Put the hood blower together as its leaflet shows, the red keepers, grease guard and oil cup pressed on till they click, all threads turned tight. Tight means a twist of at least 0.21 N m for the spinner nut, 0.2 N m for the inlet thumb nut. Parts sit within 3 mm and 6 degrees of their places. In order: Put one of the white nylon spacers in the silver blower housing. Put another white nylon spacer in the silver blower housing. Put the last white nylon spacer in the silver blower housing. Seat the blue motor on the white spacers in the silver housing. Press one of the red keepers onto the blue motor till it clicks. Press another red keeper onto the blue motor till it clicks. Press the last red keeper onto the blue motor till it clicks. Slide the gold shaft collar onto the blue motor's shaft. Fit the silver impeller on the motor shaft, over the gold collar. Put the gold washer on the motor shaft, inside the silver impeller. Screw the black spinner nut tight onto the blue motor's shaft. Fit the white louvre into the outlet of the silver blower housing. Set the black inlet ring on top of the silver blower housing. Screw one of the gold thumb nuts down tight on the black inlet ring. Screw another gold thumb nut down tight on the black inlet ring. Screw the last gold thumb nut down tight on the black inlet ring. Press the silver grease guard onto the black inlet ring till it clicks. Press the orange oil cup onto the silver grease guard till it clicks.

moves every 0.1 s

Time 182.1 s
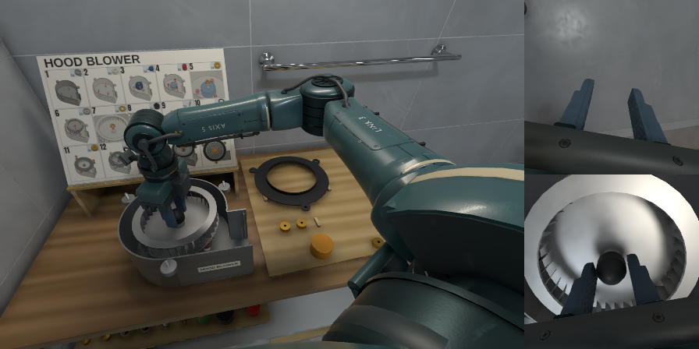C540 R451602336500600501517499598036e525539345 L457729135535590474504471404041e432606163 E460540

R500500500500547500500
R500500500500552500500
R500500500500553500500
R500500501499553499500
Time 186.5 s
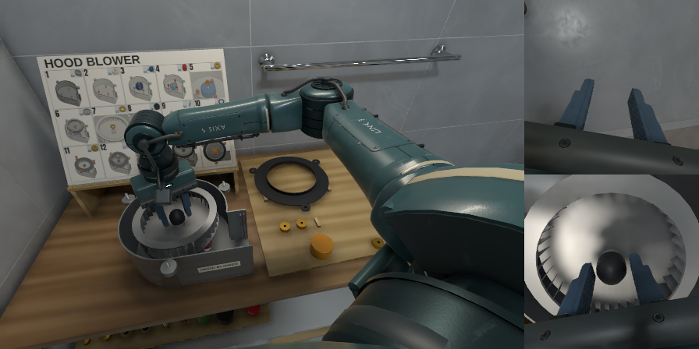C540 R451603336500600500418500442041e525540345 L457729135535590474504471404041e433606163 E460540

R500500500500446501500
R500500500500446501500
R500500500500447500500
R500500500500446500500
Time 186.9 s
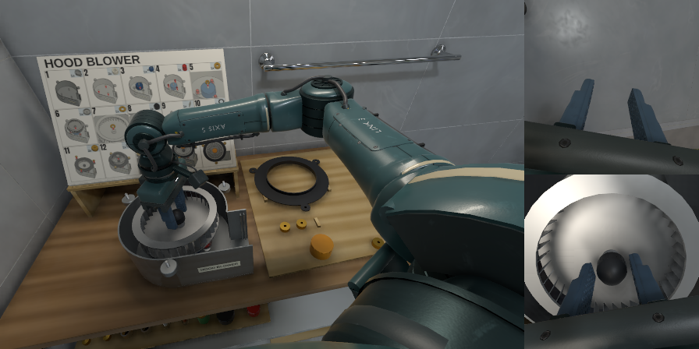C540 R451603336501600499496499400041e525540345 L457729135535590474504471404041e433606163 E460540

R500500500500446501500
R500500500500446501500
R500500500501446500500e499496500
R500500500501446500500
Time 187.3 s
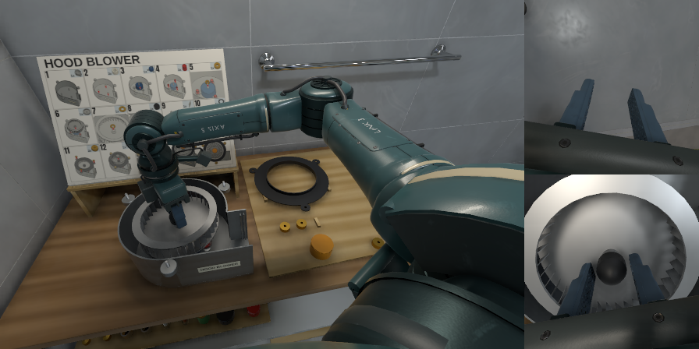C540 R451603336501600499563499422041e524540345 L457729135535590474504471404041e433606163 E460540

R500500500500446501500
R500500500500446501500
R500500500500447500500
R500500500500447500500
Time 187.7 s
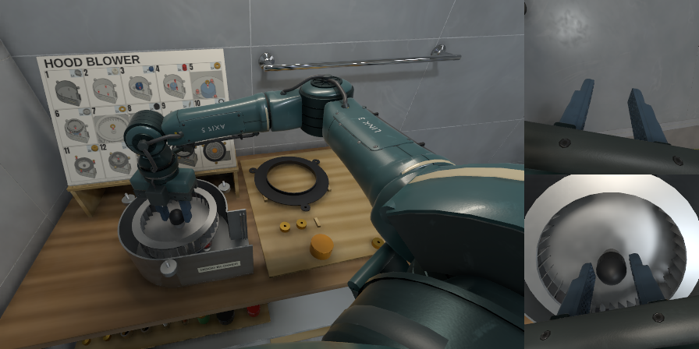C540 R451603336501600500600499502041e524540345 L457729135535590474504471404041e433606163 E460540

R500500500500446500500
R500500501501446501500
R500500500501446501500e500497500
R500500500500446500500
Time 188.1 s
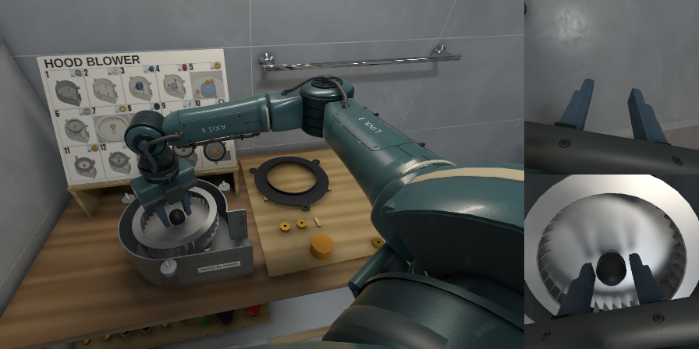C540 R451603337500600501567499574041e525539345 L457729135535590474504471404041e433606163 E460540

R500500500500446500500
R500500500500450500500
R500500500500469500500
R500500500500489500500
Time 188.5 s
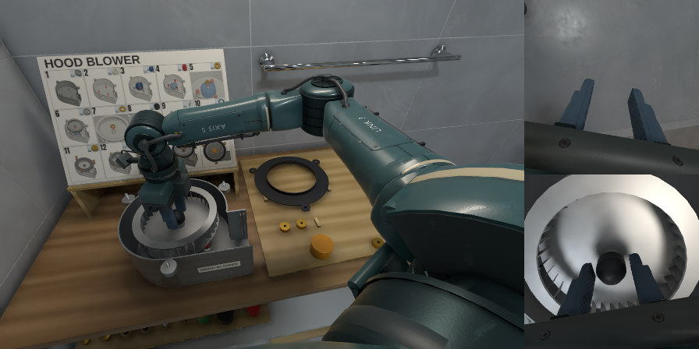C540 R451603336500600500506500600041e525539345 L457729135535590474504471404041e433606163 E460540

hold
hold
R500500500500512500479
R500500500500524500500
